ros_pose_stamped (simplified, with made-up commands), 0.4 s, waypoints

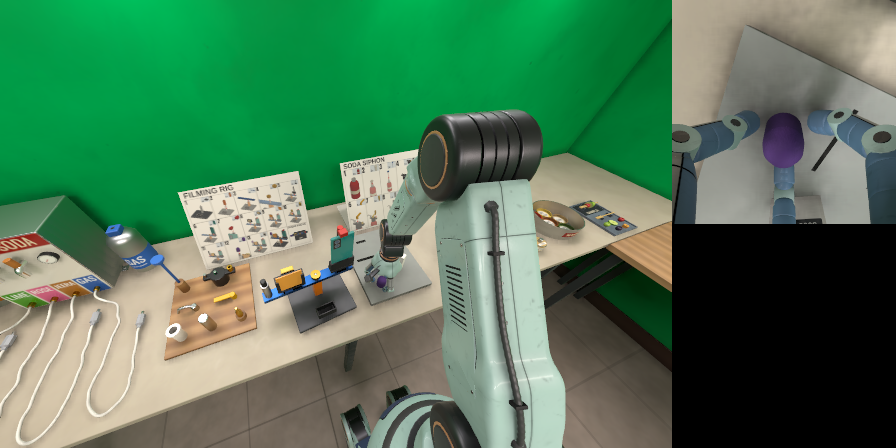R 382 -99 819, -1 0 -100, 100 -9 -1, 44, tips 0 -30 147, 26 15 147, -26 15 147. Base. Head -19 46. Camera 49 184 1520, 66 -23 -72, -32 -95 0
pose: {position: {x: 0.3816, y: -0.0993, z: 0.8192}, orientation: {x: -0.740, y: -0.673, z: 0.003, w: 0.003}}
gripper: {position: 0.0439}
thumb: {thumb_x: 0.0000, thumb_y: -0.0301, thumb_z: 0.1468}
index: {index_x: 0.0260, index_y: 0.0147, index_z: 0.1470}
middle: {middle_x: -0.0258, middle_y: 0.0151, middle_z: 0.1467}
base: {forward: 0.0000, left: 0.0000, turn_left: 0.000}
head: {pan: -0.329, tilt: 0.798}

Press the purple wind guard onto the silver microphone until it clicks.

pose: {position: {x: 0.3816, y: -0.0993, z: 0.8194}, orientation: {x: -0.740, y: -0.673, z: 0.002, w: 0.002}}
gripper: {position: 0.0305}
thumb: {thumb_x: 0.0000, thumb_y: -0.0228, thumb_z: 0.1468}
index: {index_x: 0.0191, index_y: 0.0105, index_z: 0.1470}
middle: {middle_x: -0.0197, middle_y: 0.0114, middle_z: 0.1467}
